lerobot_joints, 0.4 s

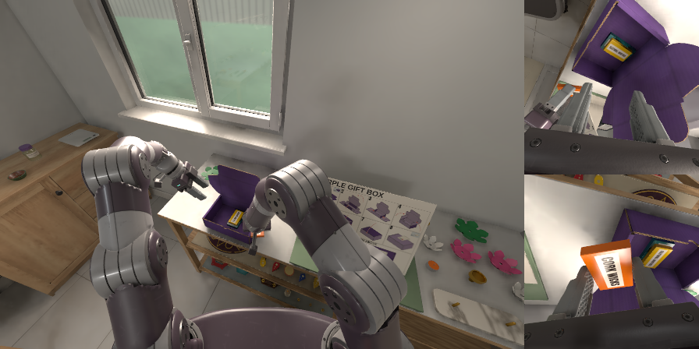R joints -36 30 23 106 87 -14 -58, 449 22 135, 43 1 -90, -6 100 -1, 51. L joints 18 45 -3 84 -147 -63 56, 535 231 249, 7 -50 -87, 100 5 5, 50. Torso joints 748. Base. Camera 23 0 829, 72 0 -69, 1 -100 0
{"right_j1.pos": -35.5, "right_j2.pos": 30.1, "right_j3.pos": 23.1, "right_j4.pos": 105.6, "right_j5.pos": 87.3, "right_j6.pos": -14.0, "right_j7.pos": -57.9, "right_grip.pos": 54, "left_j1.pos": 18.5, "left_j2.pos": 45.2, "left_j3.pos": -2.6, "left_j4.pos": 84.1, "left_j5.pos": -146.6, "left_j6.pos": -63.5, "left_j7.pos": 55.8, "left_grip.pos": 53, "t1.pos": 748.4, "forward.pos": 0.0, "left.pos": 0.0, "turn_left.pos": 0.0}

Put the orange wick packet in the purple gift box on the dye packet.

{"right_j1.pos": -35.4, "right_j2.pos": 30.2, "right_j3.pos": 23.0, "right_j4.pos": 105.5, "right_j5.pos": 87.4, "right_j6.pos": -13.9, "right_j7.pos": -58.0, "right_grip.pos": 52, "left_j1.pos": 18.4, "left_j2.pos": 45.3, "left_j3.pos": -2.6, "left_j4.pos": 83.9, "left_j5.pos": -146.6, "left_j6.pos": -63.5, "left_j7.pos": 55.9, "left_grip.pos": 53, "t1.pos": 748.4, "forward.pos": 28.0, "left.pos": 110.7, "turn_left.pos": -9.2}
